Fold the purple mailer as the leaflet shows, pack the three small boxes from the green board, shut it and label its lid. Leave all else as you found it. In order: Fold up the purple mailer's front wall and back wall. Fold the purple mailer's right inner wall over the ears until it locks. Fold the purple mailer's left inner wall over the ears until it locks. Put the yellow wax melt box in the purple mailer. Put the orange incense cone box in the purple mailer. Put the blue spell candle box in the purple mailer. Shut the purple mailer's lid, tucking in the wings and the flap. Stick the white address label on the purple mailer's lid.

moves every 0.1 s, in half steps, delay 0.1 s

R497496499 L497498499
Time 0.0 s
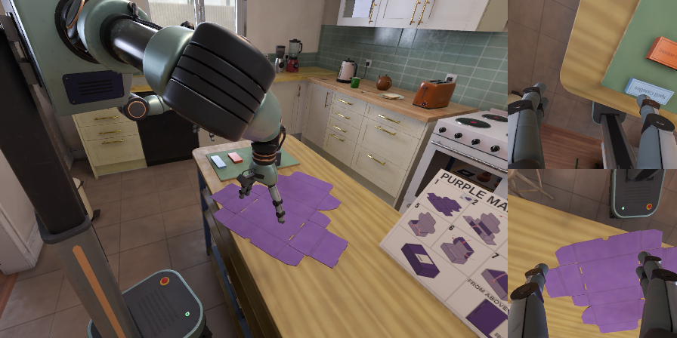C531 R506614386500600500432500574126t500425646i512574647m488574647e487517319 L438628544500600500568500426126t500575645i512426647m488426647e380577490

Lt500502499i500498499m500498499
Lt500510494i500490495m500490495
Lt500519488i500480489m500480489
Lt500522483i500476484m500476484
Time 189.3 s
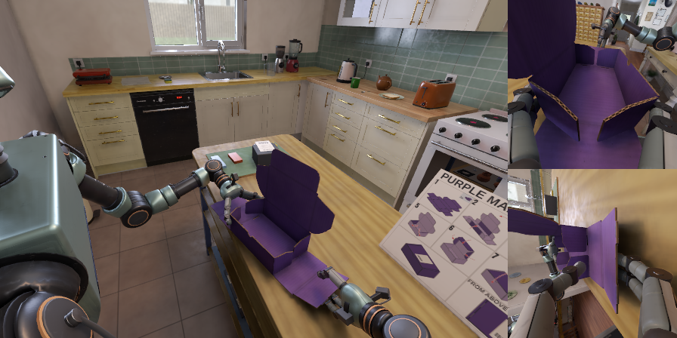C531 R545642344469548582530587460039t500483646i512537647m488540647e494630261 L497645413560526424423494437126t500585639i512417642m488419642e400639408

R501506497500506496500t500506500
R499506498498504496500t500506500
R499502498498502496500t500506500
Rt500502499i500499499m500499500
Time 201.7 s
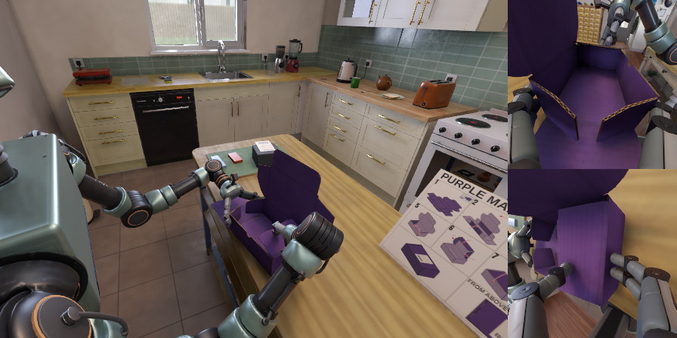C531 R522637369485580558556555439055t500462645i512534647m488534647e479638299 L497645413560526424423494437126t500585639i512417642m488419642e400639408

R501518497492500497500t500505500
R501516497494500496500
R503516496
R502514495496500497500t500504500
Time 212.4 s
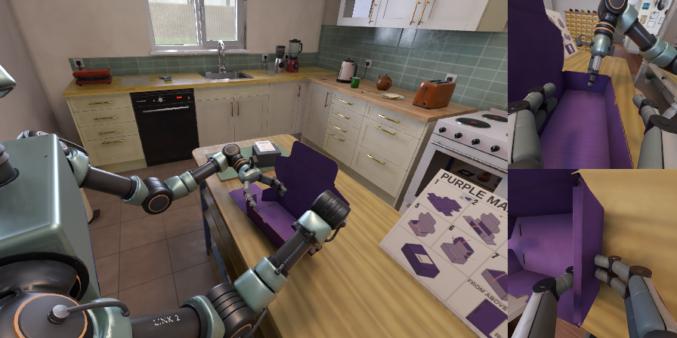C531 R538646381492591541558538428006t500488645i512511644m488510646e484627315 L515627412557524421420495440111t500569646i512441647m488441647e418627411

L552488433493498512500t500490500i500504500m500503500
L549490435492498511500t500495500i500500499m500500499
R499500498 L544496439493498508500t500498501i500506500m500506500
L539500446495498504500t500499500i500501500m500501500
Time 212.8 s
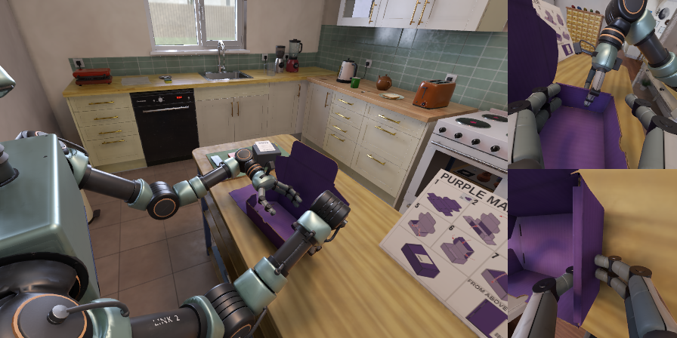C531 R538646381492591541558538428006t500488645i512510644m488510645e484627315 L527625397556524421422484440094t500557646i512446647m488446647e427625402

L535504448i500502500m500502500
R497502499 L530506450t500490500i500507500m500506500
L528506456497500499500t500498499i500499500m500499500
L518506469
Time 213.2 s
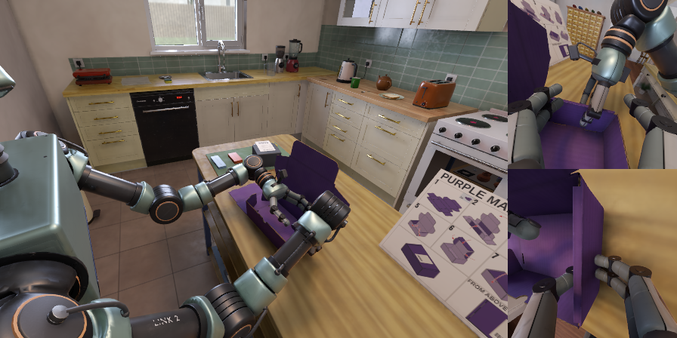C531 R538647381492591541558538428006t500488645i512510644m488510645e484627314 L535626387556523421422482440087t500554646i512450647m488450647e432623396

L508502485
Lt500501500
hold
hold
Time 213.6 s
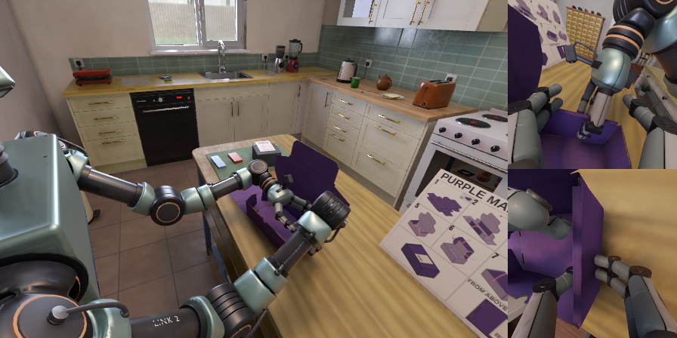C531 R538647381492591541558538428006t500488645i512510644m488510645e484627314 L537627383556522420422481440089t500554645i512448647m488448647e434622393

hold
hold
L496498502
hold
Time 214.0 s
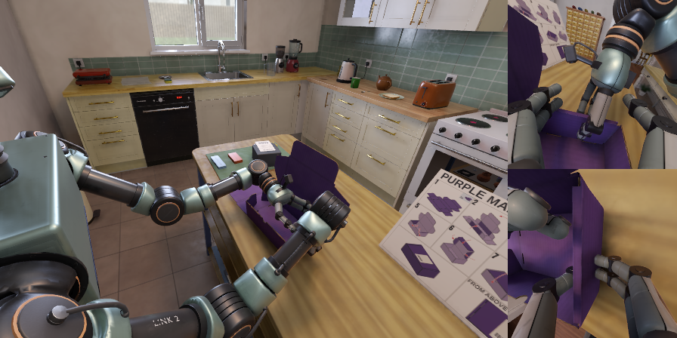C531 R538647381492591541558538428006t500488645i512510644m488510645e484627314 L537627383556522420422481440089t500554646i512448647m488448647e434622393

L498498501
hold
hold
Ri500492497m500488495 L496506502
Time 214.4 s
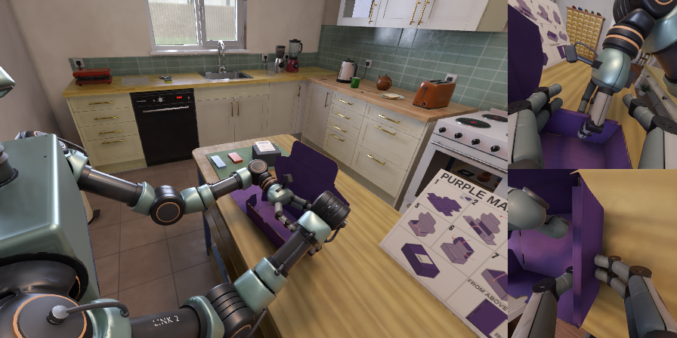C531 R538647381492591541558538428006t500487645i512510644m488510645e484627314 L537627383556522420422481440089t500554646i512448647m488448647e434622394

R497504499500502500500 L494514505502502499500
L494518505
R498506501 L495516504
L496516502
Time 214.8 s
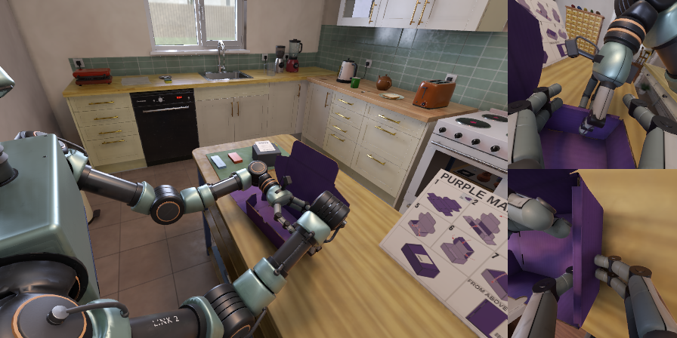C531 R538647381492591541557538427006t500488645i512510644m488510645e484627314 L537630384555523420422482441089t500554646i512448647m488448647e433622395

R497508499 L496518502m500499500
hold
hold
Lm500498500
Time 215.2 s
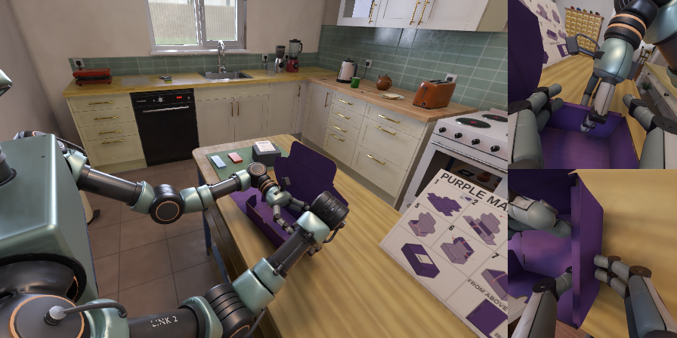C531 R538647381493591541557538427006t500487645i512510644m488510645e484627314 L536631384556522420421484441089t500554646i512448647m488449647e433622395

L499514498m500497500
Rt500517492m500489496
Rt500516492i500494498 L497516499
R497508499t500514494i500495499m500491497 L497522499m500496500
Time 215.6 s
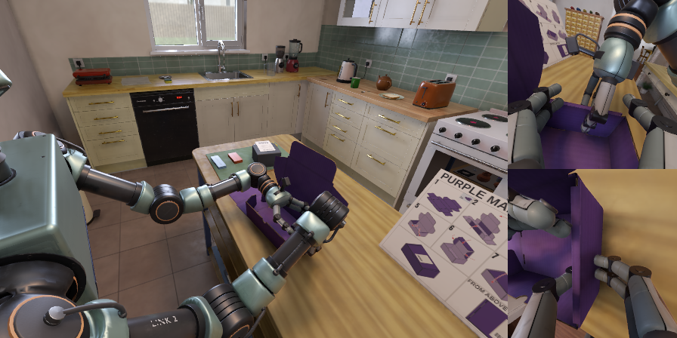C531 R538647381493591541557538427006t500487645i512510644m488510645e484627315 L537631384556522420421485441088t500554646i512448647m488449647e433622395

R499512498t500513494i500496499 L496530500
R499514498t500512494m500492497 L496538502m500495500
R499516498i500497499m500493498 L496542502
L496542502m500494500
